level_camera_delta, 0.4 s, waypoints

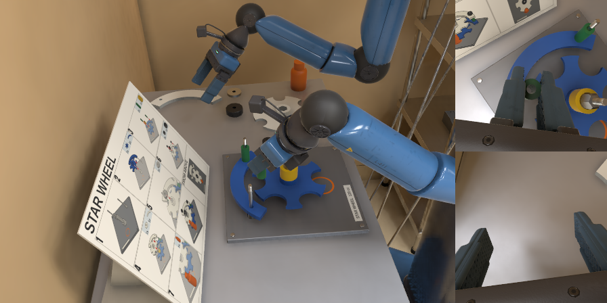R -110 644 1028, -61 77 -19, -29 0 96, 89. L 25 600 667, -45 80 40, 66 0 75, 18. Base. Camera 1611, -4 65 76, 100 7 0

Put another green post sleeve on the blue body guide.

R500500500 L496505479501491502482 B500500500
